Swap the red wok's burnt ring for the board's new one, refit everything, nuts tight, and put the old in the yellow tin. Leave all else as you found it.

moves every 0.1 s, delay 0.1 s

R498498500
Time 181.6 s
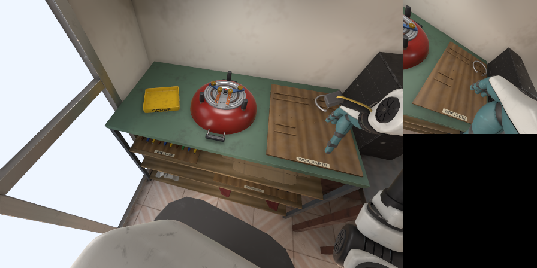C555 R592599320500600500544500590096t515488623i521606624m504606625r487607622l472604602e587611248 E527554

hold
Ri501500500r500489501l500498501
Ri502500500m501500500r500458494l502476507
Rm502500500r502437467l506446496
Rm502500500r503451448l507440468
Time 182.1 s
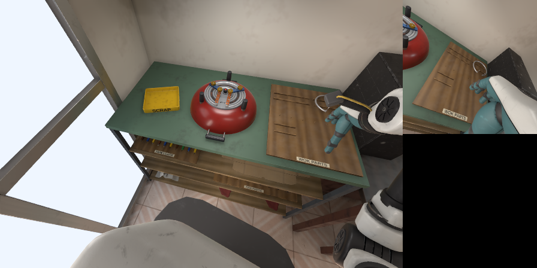C555 R592599320500600500544500590096t515488623i523605624m505606625r488560612l474574609e587611248 E527554

Ri501500500l505464455
Rl501490466
Rl500501485
Rt500501500i500499500m500499500r500501495
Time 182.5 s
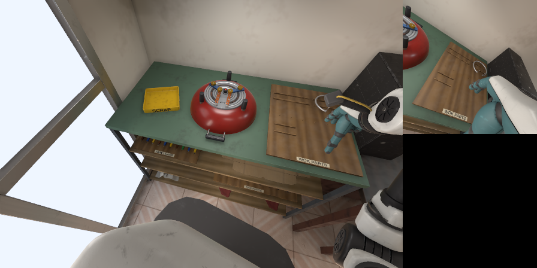C555 R592599320500600500544500590096t515488623i524605624m506606625r490539570l478538562e587611248 E527554

R499498499t500512501i500485501m500488500l500501497
R499496499i500485501
Rt500514501i500488500m500488500
R498497500t500512500i500489500m500488500
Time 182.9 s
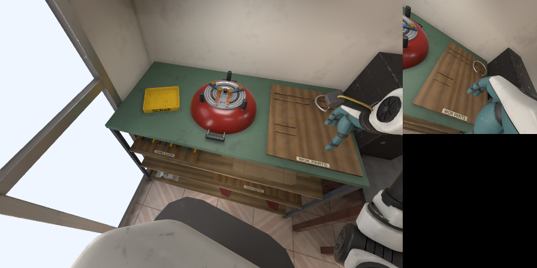C555 R592598320500600500544500590079t515499624i524591625m506595625r490540566l478539560e588611248 E527554

Rt500513500i500488500m500488500
Rt500513500i500488500m500488500
Rt500511500i500488500m500488500
Rt500510500i500495500m500489500
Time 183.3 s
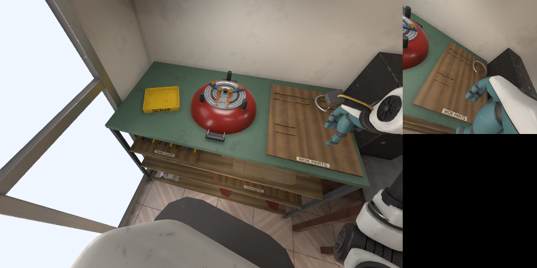C555 R592598320500600500544500590045t515517625i524575626m506578625r490540566l478539560e588611249 E527554

Rt500502500i500496500m500495500
R498498499t500503500m500496500
R498497499t500503499i500497499m500498499
Rt501516496i499491498m500492497r500500498l501500498
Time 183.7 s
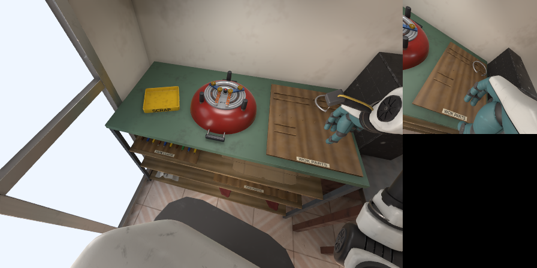C555 R592598319500600500544500590035t515521625i524571625m506571625r490540566l478539559e588611249 E527554

R498498500t500505499i500497499m500497499r500500499l501500500
Rt501512498i500495499m500494499r500500498l500500498
Rt499493502i501505501m500504502r500500501l500500501
R498498500
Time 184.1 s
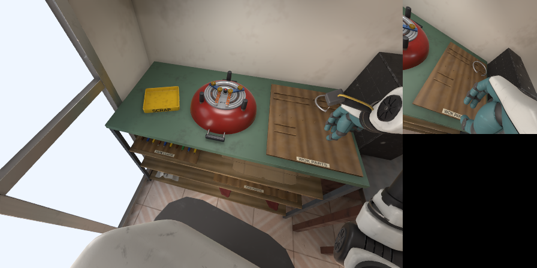C555 R592598320500600500544500590018t516532623i524565624m506566624r490540565l479539558e588611249 E527554

R498493500e502494498
R498484499e501486498
R498475499e501477498
R498471499e501474499
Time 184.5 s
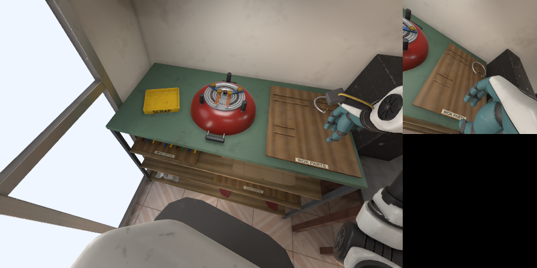C554 R592597320500600500544500590031t515524624i524570625m506570625r490540566l479539559e588610250 E527554

R498472500e501474500
R499476500e501477498
R499480500e500479496
R499486500e499484493
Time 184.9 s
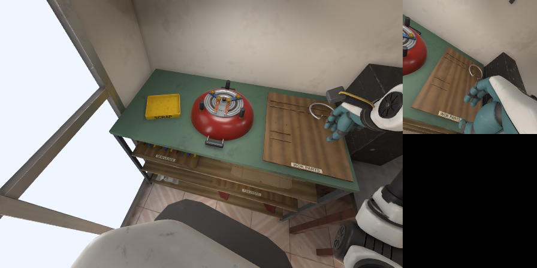C554 R592596321500600500544500590031t514524624i524570625m506570625r490540566l479539559e588610251 E527554

hold
hold
R498500499
hold
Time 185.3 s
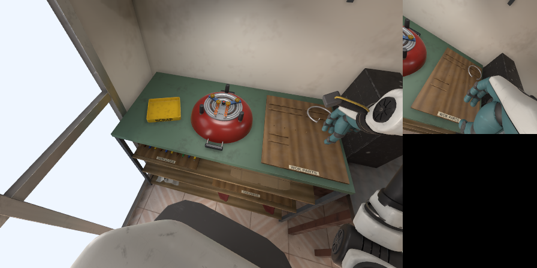C554 R592598321500600500544500590031t514524624i524570625m506570625r490540566l479539559e587611250 E527554

hold
R493500503503500503500
R488502506506500507500
R484504509508501511500
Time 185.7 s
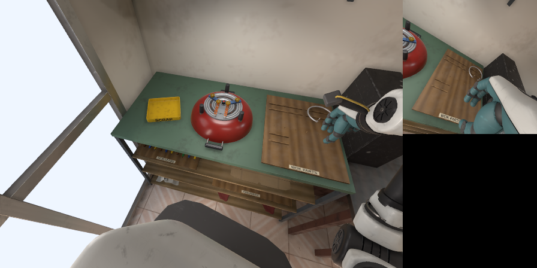C554 R590599322495600504544499590031t515524624i524570625m506570625r490540566l479539559e587612249 E527554

R483505511509501514500
R480505512511502518500
R479503511512503522500
R478499510513503524500
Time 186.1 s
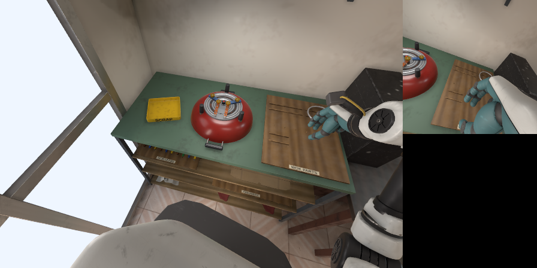C554 R582601328472594518547497588031t515524624i524570625m506570625r490540566l479539559e587615244 E527554

R480496509512504524500
R482493507510504524500
R483491505509504525500
R486488504509505526500
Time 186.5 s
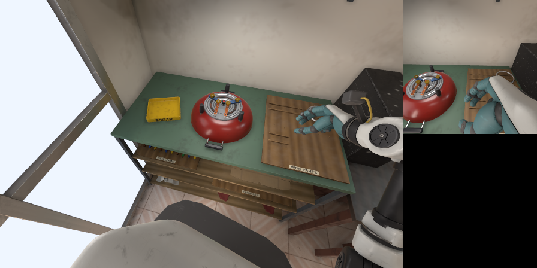C554 R574598331444576533552502585031t515524624i524570625m506570625r490540566l479539559e587617238 E527554

R488486503508505525500
R491484502507505525500
R493483502507505526500
R496482501506505526500
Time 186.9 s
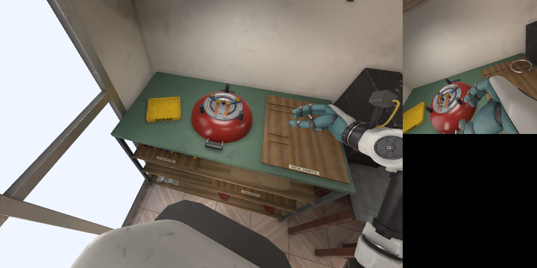C554 R570592333424548544556513582031t515524624i524570625m506570625r490540566l479539559e587618232 E527554

R498481500506505526500
R500479499505505526500
R503479499505505526500
R506479499505505526500
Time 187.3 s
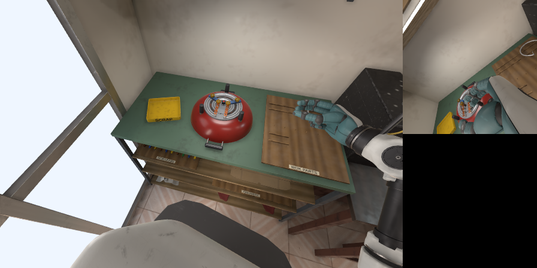C554 R570583333416515552554528579031t515524624i524570625m506570625r490540566l479539559e588619227 E527554

R508480498504505526500
R510479497504504526500
R513479497504504526500
R516480497503505526500
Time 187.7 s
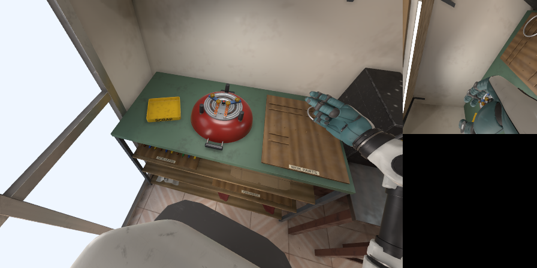C554 R575573332420481557546543578031t515524624i524570625m506570625r490540566l479539559e588619223 E527554

R517481496503505526500
R519482495503504526500
R521483495503504527500
R523484495503504526500
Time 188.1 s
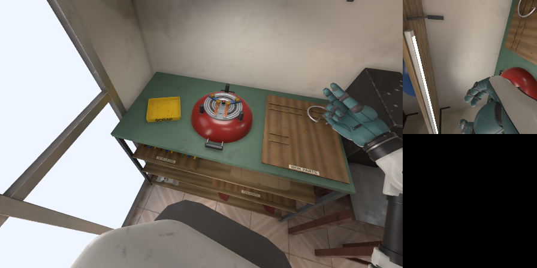C554 R584566331436452560532555577031t515524624i524570625m506570625r490540566l479539559e589619219 E527554

R524485495503504526500
R525487495503504526500
R527488494503504526500
R528490494504504526500
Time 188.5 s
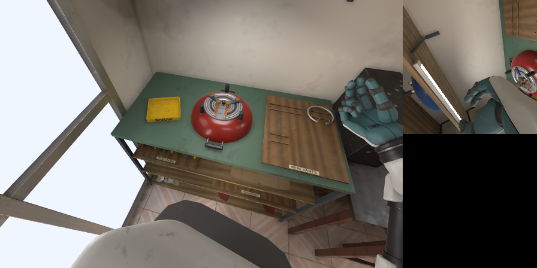C554 R596560329462431561515561578031t515524624i524570625m506570625r490540566l479539559e590619216 E527554

R529492493504504527500
R530494493504503527500
R530494492503503526500
R531496492503503526500
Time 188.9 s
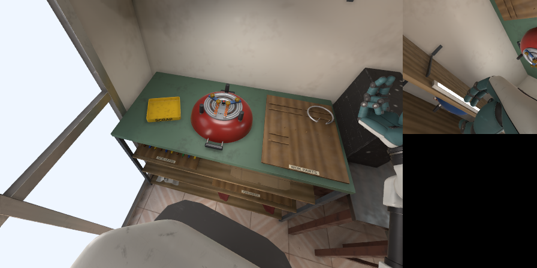C554 R610557326493420559496559580031t515524624i524570625m506570625r490540566l479539559e591618213 E527554

R531498492504504526500
R531501492504504526500
R531502491504504527500
R531504491504503526500
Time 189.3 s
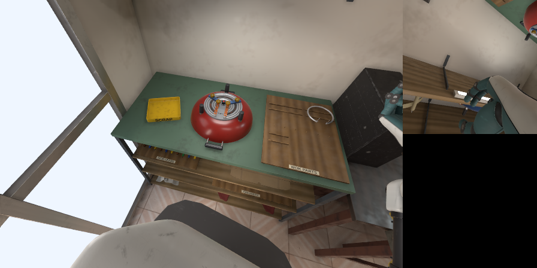C554 R625558322526420555479551584031t515524624i524570625m506570625r490540566l479539559e592617210 E527554

R530506491505504526500
R530508491505504526500
R529509491505504527500
R528511490505504526500
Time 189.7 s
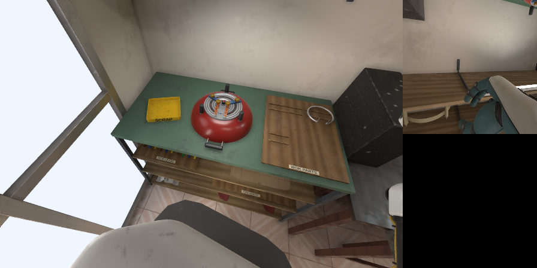C554 R640562318556433548467535588031t515524624i524570625m506570625r490540566l479539559e593616208 E527554

R527512490505504526500
R526514490506504526500
R525515491506505526500e499501499
R523517491505505526500
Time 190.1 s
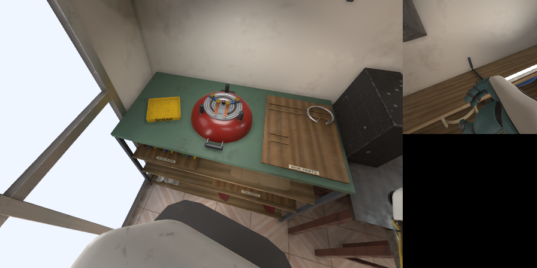C554 R652569313580455540463515592031t515524624i524570625m506570625r490540566l479539559e593616206 E527554

R521518491505505525500
R519518491506505525500
R519520490506506526500
R517520491506506526500
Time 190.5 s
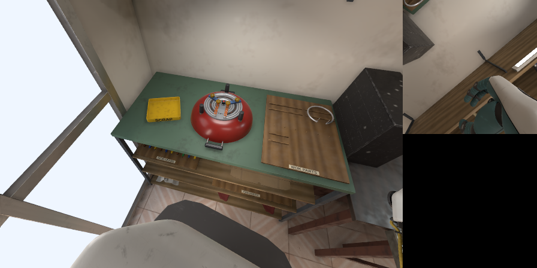C554 R661578309592480533466498594031t515524624i524570625m506570625r490540566l479539559e594615205 E527554

R515521491506506525500
R512522491506506525500
R510523490506507525500
R508523490506507525500
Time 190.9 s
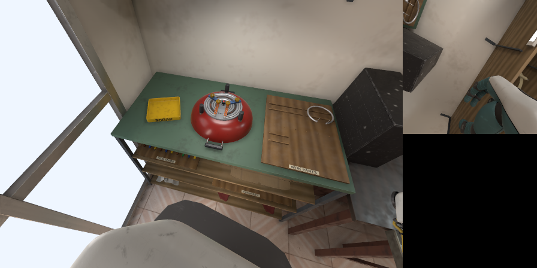C554 R668590304596516524480478595031t515524624i524570625m506570625r490540566l479539559e595614203 E527554

R507523490506507525500
R505524491505508525500
R502524491505508525500
R499523491505508525500
